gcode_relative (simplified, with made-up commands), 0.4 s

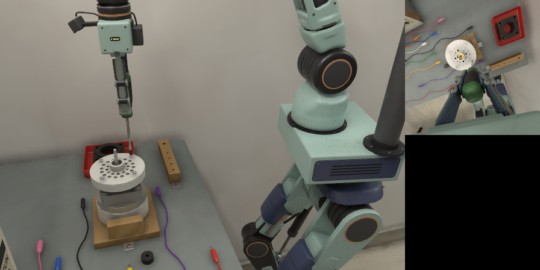R 502 72 299, 0 1 -100, 6 -100 -1, 26. Base. Camera 385 810 642, -6 -86 -51, -100 7 0

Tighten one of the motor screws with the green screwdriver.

G91 G1 X0.5 Y0.2 Z0.1 A-0.2 B-0.4 C47.8 S0.0
